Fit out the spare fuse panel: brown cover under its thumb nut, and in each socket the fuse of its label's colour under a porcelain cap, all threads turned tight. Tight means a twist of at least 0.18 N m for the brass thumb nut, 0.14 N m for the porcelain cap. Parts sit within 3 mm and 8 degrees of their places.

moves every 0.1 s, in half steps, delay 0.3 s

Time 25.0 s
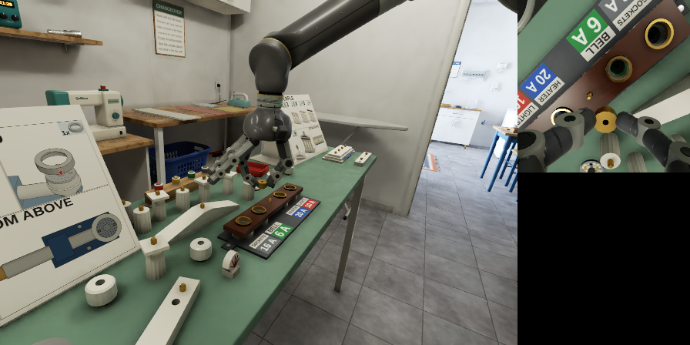C521 R505560407500600500405500467020t500480676i530626655m500523676r470626656e591444390

R500500500500398500500
R500500500500418500500
R500500500500456500500
R500498500500486500500
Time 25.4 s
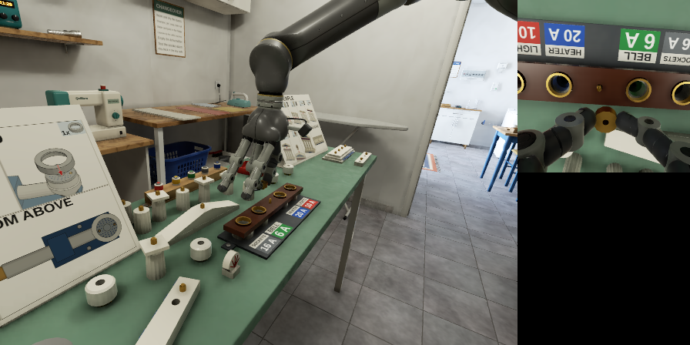C521 R505560407500600500459500409020t500480676i530626655m500523676r470626656e592445396

R500498500
R500500500500500500500
hold
hold
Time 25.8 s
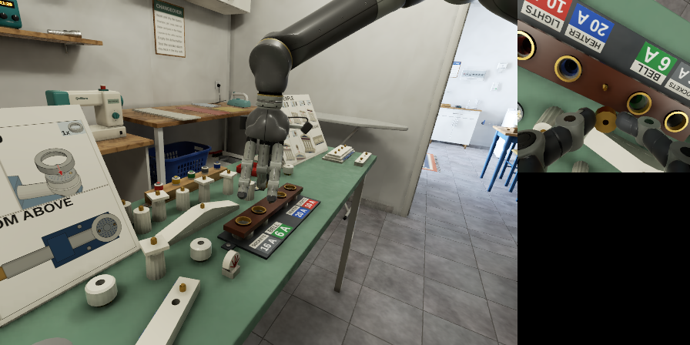C521 R505560407500600500488500401020t500480676i530626655m500523676r470626656e593446399

hold
R523512500e508484497
R543526500500498500500
R533524500
R511516501
R500514500
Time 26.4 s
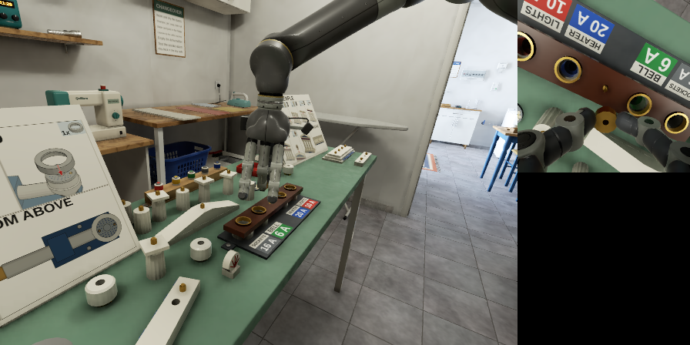C521 R507561407500600500488500401020t500480676i530626655m500523676r470626656e593445399

R502512499
R500508500
R500510500
R500512500
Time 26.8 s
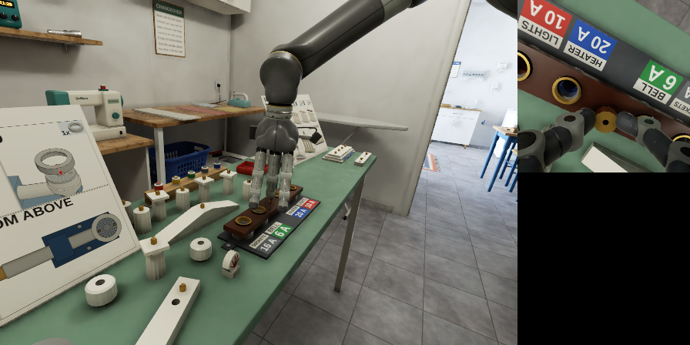C521 R511566407500600500489500401020t500480676i530626655m500523676r470626656e594444399

R500510500
hold
hold
R501502502500546500500
